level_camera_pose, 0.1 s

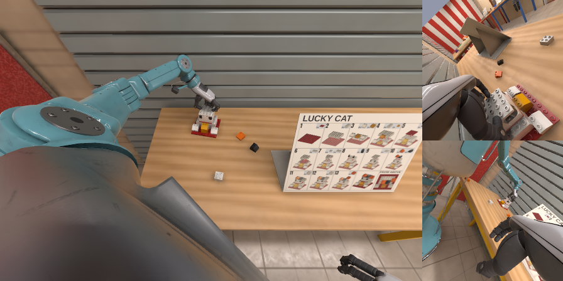R 354 506 -45, -10 98 15, -57 -18 81, 60, tips 15 10 125, 21 84 126, 4 85 125. L -22 491 564, -1 100 2, -97 -1 23, 30, tips 15 -16 107, 16 -78 107, 7 -45 63. Base. Head 45 52. Camera 586, 0 79 62, 100 0 0
R589627239490598515443482581060t500500500i500500500m500500500 L495623391499600502403499523030t500500500i500500500m500500500 B500500500 E500500

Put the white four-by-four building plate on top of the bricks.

R589626239490598514443483581060 L493629390496600501403496524015t501493500i501508500
